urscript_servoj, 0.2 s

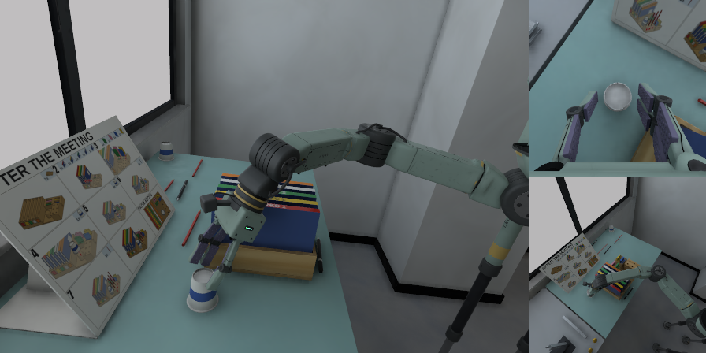R joints 23 97 -87 75 -95 69 23, 912 219 858, 40 24 -88, 53 -85 0, 61. Torso joints 580. Base. Camera 813 675 1269, 2 -91 -41, -99 -7 10
servoj([0.3969, 1.6897, -1.5198, 1.3114, -1.6542, 1.1980, 0.3940])
rq_move(125)
set_torso([0.580])
set_base([0.000, 0.000, 0.0000])

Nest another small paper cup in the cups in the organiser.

servoj([0.4000, 1.6725, -1.5344, 1.3210, -1.6706, 1.1793, 0.4033])
